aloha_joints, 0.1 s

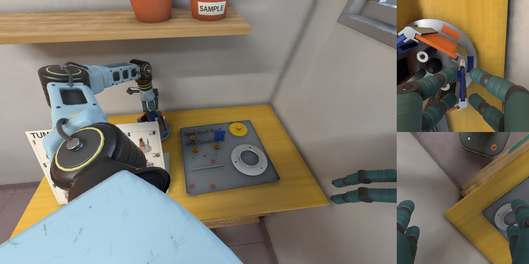R joints -46 146 65 111 -56 80 139, 402 -98 1161, 0 0 -100, -29 96 0, 112, tips 19 -66 131, 19 66 131, -19 66 131, -19 -66 131. L joints 101 95 -121 68 -83 70 22, 317 673 926, 0 1 -100, 65 76 1, 14, tips 19 15 131, 19 -15 131, -19 -15 131, -19 15 131. Torso joints 772. Base. Head 49 50. Camera 103 61 1468, 42 49 -77, 76 -65 0
[1.761, 1.660, -2.119, 1.192, -1.455, 1.223, 0.383, 0.13, 0.019, 0.015, 0.131, 0.019, -0.015, 0.131, -0.019, -0.015, 0.131, -0.019, 0.015, 0.131, -0.812, 2.557, 1.127, 1.930, -0.981, 1.398, 2.421, 1.00, 0.019, -0.066, 0.131, 0.019, 0.066, 0.131, -0.019, 0.066, 0.131, -0.019, -0.066, 0.131, 0.772, 0.000, 0.000, 0.000, 0.863, 0.871]

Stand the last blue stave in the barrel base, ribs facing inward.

[1.778, 1.681, -2.083, 1.214, -1.489, 1.268, 0.393, 0.13, 0.019, 0.016, 0.131, 0.019, -0.015, 0.131, -0.019, -0.016, 0.131, -0.019, 0.015, 0.131, -0.811, 2.556, 1.127, 1.930, -0.981, 1.398, 2.422, 1.00, 0.019, -0.066, 0.131, 0.019, 0.066, 0.131, -0.019, 0.066, 0.131, -0.019, -0.066, 0.131, 0.772, 0.000, 0.000, 0.000, 0.860, 0.870]
